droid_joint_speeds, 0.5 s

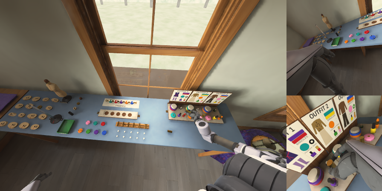R joints -43 46 85 -47 -29 -159, 298 -601 114, 83 5 -56, -10 -96 -24, 7, tips 15 31 124, 22 62 125, 5 45 65, -12 42 58, -28 40 53. L joints -13 43 124 28 -68 24, 430 400 239, 0 0 -100, -100 0 0, 96, tips 15 12 123, 26 -105 124, 5 -106 125, -16 -106 122, -40 -102 103. Torso joints 584. Base. Camera 219 -43 908, 47 -35 -81, -59 -81 0

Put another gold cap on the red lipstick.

[0.03, -0.04, -0.06, -0.03, 0.05, -0.07, 1.00, 0.000, 0.000, 0.000, 0.000, 0.000, 0.000, 0.000, 0.000, 0.000, 0.000, 0.000, 0.000, 0.000, 0.000, 0.000, 0.00, 0.00, 0.00, 0.00, 0.00, 0.00, 0.00, 0.000, 0.000, 0.000, 0.000, 0.000, 0.000, 0.000, 0.000, 0.000, 0.000, 0.000, 0.000, 0.000, 0.000, 0.000, 0.000, 0.000, 0.000, 0.000]
